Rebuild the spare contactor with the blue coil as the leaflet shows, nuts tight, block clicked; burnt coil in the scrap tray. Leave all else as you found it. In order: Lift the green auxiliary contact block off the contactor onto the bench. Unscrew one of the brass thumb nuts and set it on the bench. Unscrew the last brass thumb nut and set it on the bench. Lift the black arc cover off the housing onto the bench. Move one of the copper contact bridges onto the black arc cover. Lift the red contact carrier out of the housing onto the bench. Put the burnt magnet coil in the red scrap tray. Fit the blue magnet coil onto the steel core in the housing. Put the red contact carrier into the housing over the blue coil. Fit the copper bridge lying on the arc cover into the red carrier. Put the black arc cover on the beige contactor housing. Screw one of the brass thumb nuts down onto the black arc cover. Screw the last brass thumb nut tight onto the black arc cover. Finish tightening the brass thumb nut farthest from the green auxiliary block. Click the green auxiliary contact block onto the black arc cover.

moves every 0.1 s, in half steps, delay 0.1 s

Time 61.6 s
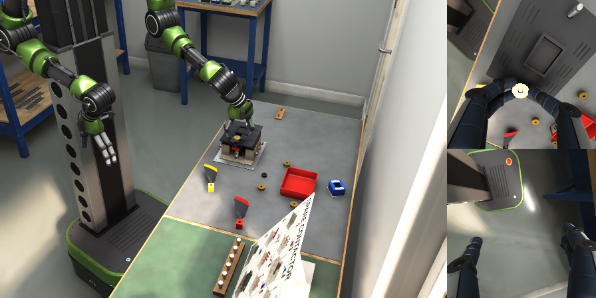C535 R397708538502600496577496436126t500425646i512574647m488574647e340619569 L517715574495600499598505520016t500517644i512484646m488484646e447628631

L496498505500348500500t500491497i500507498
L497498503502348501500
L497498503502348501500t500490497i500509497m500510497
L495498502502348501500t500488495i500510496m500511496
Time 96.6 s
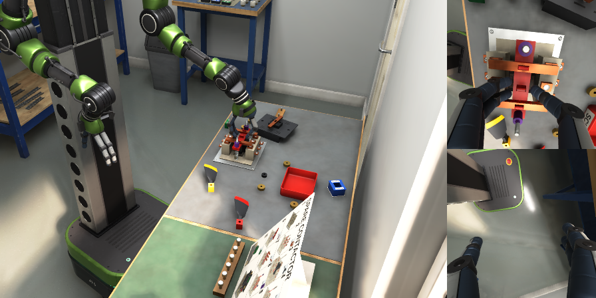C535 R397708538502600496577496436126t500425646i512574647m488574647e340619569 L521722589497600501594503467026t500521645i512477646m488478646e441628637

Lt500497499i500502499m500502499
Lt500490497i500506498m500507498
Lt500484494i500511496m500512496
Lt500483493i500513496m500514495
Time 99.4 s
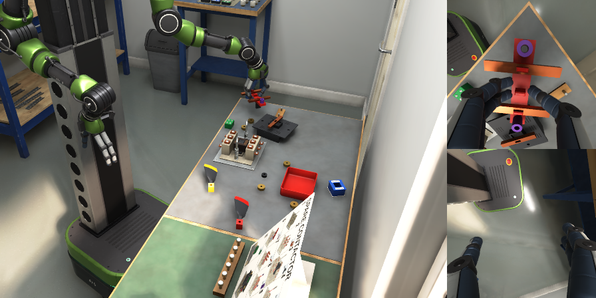C535 R397708538502600496577496436126t500425646i512574647m488574647e340619569 L540722667498600498592503540022t500518645i512479646m488479646e451628639

L502542511503496499500t500488495i500511496m500512496
L499524502t500495499i500504499m500505499
L498512499t500501500i500499500m500499500
Lt500502500i500498500m500498500
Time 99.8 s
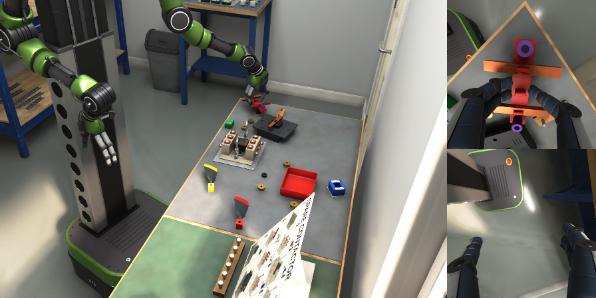C535 R397708538502600496577496436126t500425646i512574647m488574647e340619569 L541731671498600499590503543023t500519645i512478646m488479646e458627642

Lt500503500i500497500m500497500
Lt500504500i500496500m500496500
Li500498500m500498500
Lt500504500m500499500
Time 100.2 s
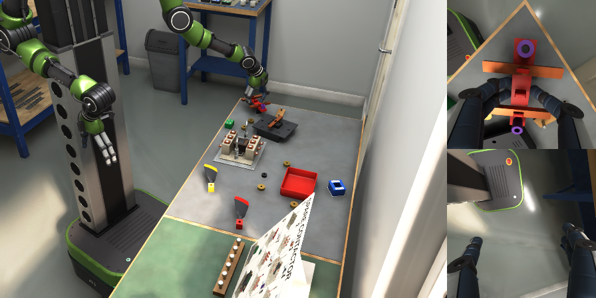C535 R397708538502600496577496436126t500425646i512574647m488574647e340619569 L541732671498600499590503544030t500522645i512475646m488475647e459626642

hold
Lt500502500
hold
Lt500501500
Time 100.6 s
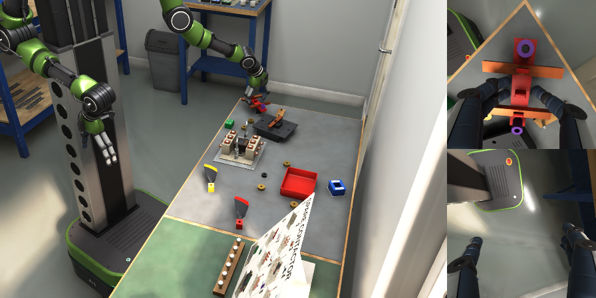C535 R397708538502600496577496436126t500425646i512574647m488574647e340619569 L541732671498600499590503543035t500527645i512474646m488474647e459626642

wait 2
L498478499
L498456499
L497430492498498499500
L493412480498494499500t500505500i500495500m500495500
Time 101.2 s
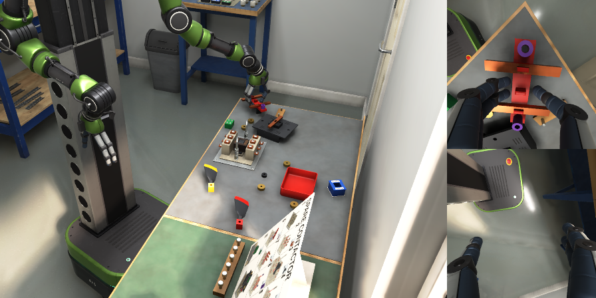C535 R397708538502600496577496436126t500425646i512574647m488574647e340619569 L541729671498600499590503544035t500527645i512474646m488474647e457627642

L484398447494486498500t500509500i500491500m500491500
L475390414491476496500
L467394383485468494500
L462402364484462492500
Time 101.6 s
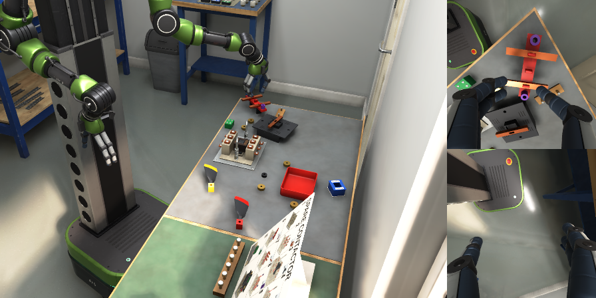C535 R397708538502600496577496436126t500425646i512574647m488574647e340619569 L539713663499600496587503549050t500534645i512467647m488467647e445628638

L458418351482458491500
L458430345483456489500
L458446341483454487500
L457460336483452487500
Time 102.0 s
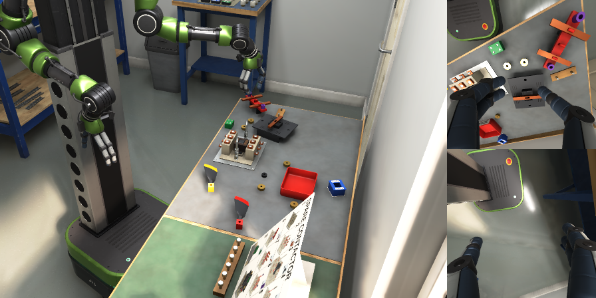C535 R397708538502600496577496436126t500425646i512574647m488574647e340619569 L533698639506599488573504568053t500536645i512466646m488466647e432628637

L454482333484452485500
L456504334484454485500
L457540343487456484500
L464572358489460485500
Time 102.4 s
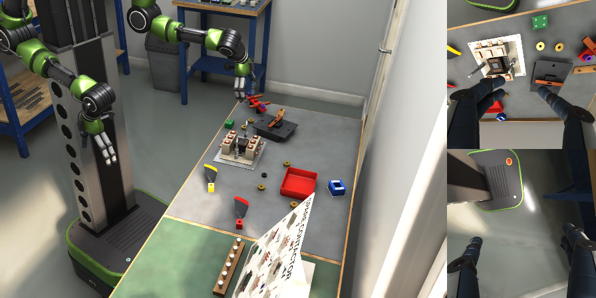C535 R397708538502600496577496436126t500425646i512574647m488574647e340619569 L526694611519597483553505585053t500536645i512466646m488466647e429627643

L471598395492470488500
L481606431494482493500
L489594466
L495570485
